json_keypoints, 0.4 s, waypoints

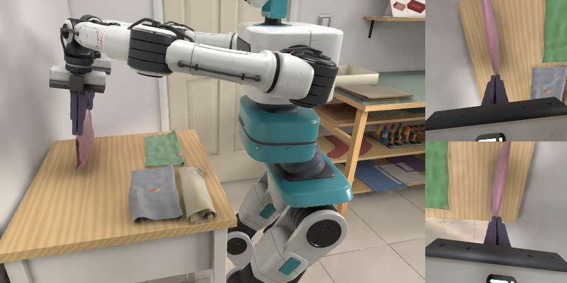R 632 -203 944, 18 3 -98, 97 15 18, 2. L 599 20 944, 18 2 -98, -97 -15 -18, 2. Base. Camera 292 841 1270, -7 -91 -41, -100 8 0
{"right": {"points": [610.5, -206.8, 1061.9, 621.3, -205.1, 941.9, 643.0, -201.8, 945.9]}, "left": {"points": [577.6, 17.8, 1062.1, 588.0, 18.8, 942.0, 609.7, 22.1, 946.0]}, "base": [0.0, 0.0, 0.000]}

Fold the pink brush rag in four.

{"right": {"points": [609.9, -208.0, 1063.7, 622.8, -205.8, 944.0, 642.2, -203.0, 947.8]}, "left": {"points": [577.0, 16.3, 1063.9, 590.1, 18.4, 944.2, 609.5, 21.2, 948.1]}}
